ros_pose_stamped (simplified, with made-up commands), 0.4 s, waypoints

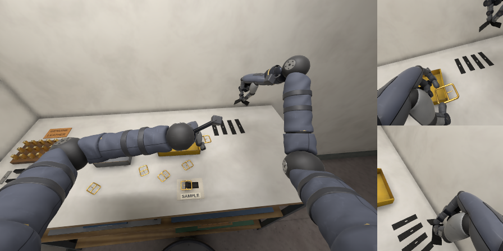R 678 -237 237, 9 15 -98, 77 62 16, 0, tips 12 34 124, 18 46 124, 6 44 68, -10 41 60, -22 40 54. L 492 -51 159, 8 -42 -90, -98 -21 1, 20, tips 17 -22 107, 17 -71 108, 6 -44 67, -10 -42 59, -21 -40 54. Base. Head 0 46. Camera 131 0 620, 69 0 -72, 0 -100 0
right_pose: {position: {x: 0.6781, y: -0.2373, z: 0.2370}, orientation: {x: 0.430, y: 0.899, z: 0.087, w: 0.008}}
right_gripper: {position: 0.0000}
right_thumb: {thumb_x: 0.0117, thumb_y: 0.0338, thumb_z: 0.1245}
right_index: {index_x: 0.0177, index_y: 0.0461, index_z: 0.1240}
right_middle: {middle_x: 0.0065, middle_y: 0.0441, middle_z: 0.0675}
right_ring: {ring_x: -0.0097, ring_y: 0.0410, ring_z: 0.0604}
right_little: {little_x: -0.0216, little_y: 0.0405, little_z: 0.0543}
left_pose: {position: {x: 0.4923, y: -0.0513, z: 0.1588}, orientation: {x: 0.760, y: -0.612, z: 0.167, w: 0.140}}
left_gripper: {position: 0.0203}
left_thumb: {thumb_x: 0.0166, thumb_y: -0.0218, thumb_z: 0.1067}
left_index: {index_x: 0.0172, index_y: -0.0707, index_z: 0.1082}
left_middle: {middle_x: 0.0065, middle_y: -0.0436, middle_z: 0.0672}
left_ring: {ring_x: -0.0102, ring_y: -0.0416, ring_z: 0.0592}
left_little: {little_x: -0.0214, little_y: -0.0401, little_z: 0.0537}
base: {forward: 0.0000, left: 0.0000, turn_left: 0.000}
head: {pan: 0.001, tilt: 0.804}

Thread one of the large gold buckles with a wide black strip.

right_pose: {position: {x: 0.6406, y: -0.1544, z: 0.3069}, orientation: {x: 0.309, y: 0.942, z: 0.131, w: 0.018}}
right_gripper: {position: 0.0003}
right_thumb: {thumb_x: 0.0156, thumb_y: 0.0401, thumb_z: 0.1231}
right_index: {index_x: 0.0181, index_y: 0.0426, index_z: 0.1228}
right_middle: {middle_x: 0.0065, middle_y: 0.0441, middle_z: 0.0676}
right_ring: {ring_x: -0.0098, ring_y: 0.0408, ring_z: 0.0607}
right_little: {little_x: -0.0210, little_y: 0.0404, little_z: 0.0536}
left_pose: {position: {x: 0.5255, y: -0.0066, z: 0.2148}, orientation: {x: 0.730, y: -0.648, z: 0.159, w: 0.152}}
left_gripper: {position: 0.0055}
left_thumb: {thumb_x: 0.0168, thumb_y: -0.0242, thumb_z: 0.1058}
left_index: {index_x: 0.0173, index_y: -0.0664, index_z: 0.1063}
left_middle: {middle_x: 0.0064, middle_y: -0.0436, middle_z: 0.0673}
left_ring: {ring_x: -0.0104, ring_y: -0.0417, ring_z: 0.0584}
left_little: {little_x: -0.0209, little_y: -0.0400, little_z: 0.0537}
